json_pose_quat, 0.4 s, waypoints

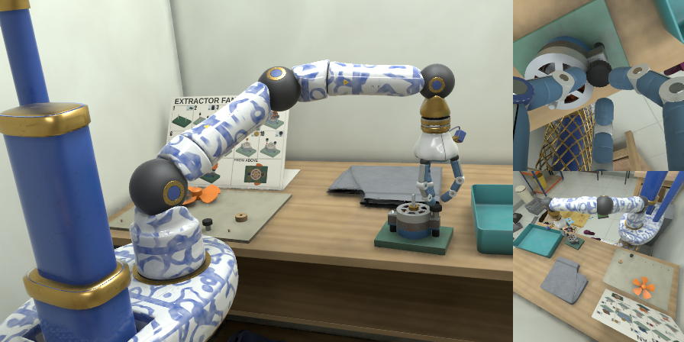R 465 -425 117, -1 0 -100, -78 -63 1, 25, tips 0 -21 146, 17 9 145, -15 15 146. Base. Camera -686 -712 595, 80 52 -32, 51 -85 -10
{"arm": {"position": [0.465, -0.425, 0.117], "rotation": [0.002, 0.903, -0.430, -0.004], "gripper": 0.025, "thumb": [0.000, -0.021, 0.146], "index": [0.017, 0.009, 0.145], "middle": [-0.015, 0.015, 0.146]}, "base": [0.000, 0.000, 0.000]}

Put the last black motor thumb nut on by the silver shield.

{"arm": {"position": [0.456, -0.389, 0.145], "rotation": [0.075, 0.939, -0.335, 0.024], "gripper": 0.033, "thumb": [0.000, -0.025, 0.146], "index": [0.021, 0.012, 0.146], "middle": [-0.021, 0.014, 0.146]}}
